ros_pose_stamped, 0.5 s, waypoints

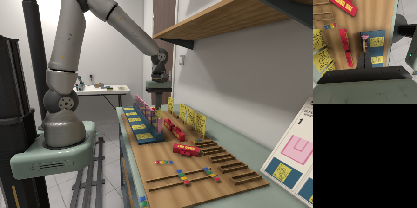R 430 11 162, 0 0 -100, -100 -4 0, 0. Base. Camera 219 -665 364, 28 93 -26, 96 -28 3
pose: {position: {x: 0.4297, y: 0.0107, z: 0.1623}, orientation: {x: -0.722, y: 0.692, z: 0.000, w: 0.000}}
gripper: {position: 0.0003}
base: {forward: 0.0000, left: 0.0000, turn_left: 0.000}

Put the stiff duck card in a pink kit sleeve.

pose: {position: {x: 0.4288, y: 0.0109, z: 0.1366}, orientation: {x: -0.722, y: 0.692, z: 0.000, w: 0.001}}
gripper: {position: 0.0000}
